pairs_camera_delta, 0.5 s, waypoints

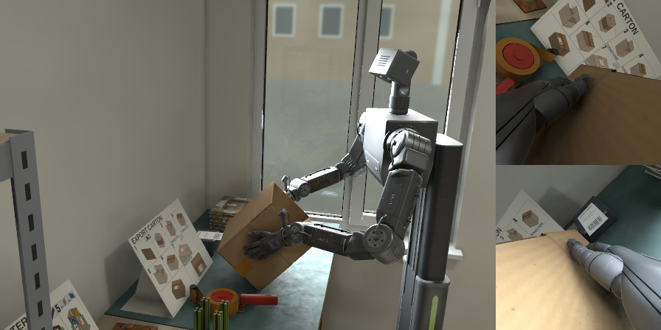R 71 200 1931, -40 43 -81, -72 40 57, 30, tips 57 75 72, 27 113 89, 5 122 93, -18 114 89, -39 96 78. L 51 257 1718, -24 -6 97, 79 -60 16, 31, tips 57 -74 72, 27 -113 89, 5 -122 93, -18 -115 89, -39 -96 78. Base. Camera 1714, 2 -96 -26

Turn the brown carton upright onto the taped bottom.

R: position x=-45 y=+26 z=+5 rotation rx=-3.8 ry=+7.9 rz=-34.8 grip=+1 thumb thumb_x=+1 thumb_y=-5 thumb_z=+6 index index_x=+0 index_y=-2 index_z=+2 middle middle_x=+0 middle_y=-8 middle_z=+6 ring ring_x=-1 ring_y=-2 ring_z=+3 | L: position x=-44 y=+24 z=+14 rotation rx=-3.2 ry=+11.1 rz=-33.9 grip=+1 thumb thumb_x=+3 thumb_y=+5 thumb_z=+5 index index_x=+1 index_y=+2 index_z=+2 middle middle_x=+0 middle_y=+7 middle_z=+6 ring ring_x=+0 ring_y=+4 ring_z=+3 little little_x=+0 little_y=+0 little_z=+0 | base forward=+0 left=+0 turn_left=+0.0
